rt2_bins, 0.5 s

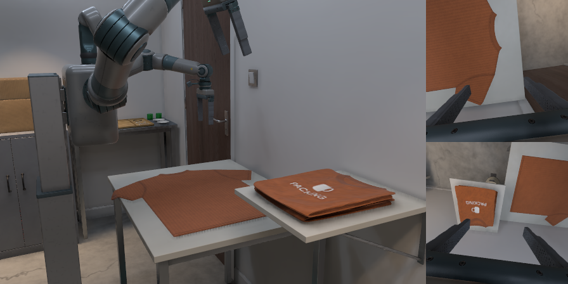R 399 -536 1423, 37 1 -93, 2 100 2, 128. L 649 280 1074, 0 0 -100, 0 100 0, 128. Base. Camera -120 -1531 1411, 40 89 -23, 91 -41 -1

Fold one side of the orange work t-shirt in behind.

0 136 106 92 151 132 113 0 128 128 128 128 128 128 0 128 128 128
